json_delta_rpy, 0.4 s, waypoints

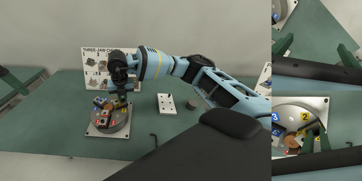R 486 -105 133, 1 0 -100, -28 -96 0, 15. L 514 252 303, -1 0 -100, 0 100 0, 110. Base. Head -26 46. Camera 189 -35 505, 63 -30 -72, -44 -90 0

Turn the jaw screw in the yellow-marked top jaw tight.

{"right": {"position": {"x": 1.3, "y": -1.3, "z": 0.0}, "rotation": {"roll": 0.0, "pitch": 0.3, "yaw": -56.2}, "grip": 0.00}, "left": {"position": {"x": 0.2, "y": -0.2, "z": 0.0}}, "base": {"forward": 0.1, "left": 0.0, "turn_left": 0.0}, "head": {"pan": 0.1, "tilt": -0.1}}
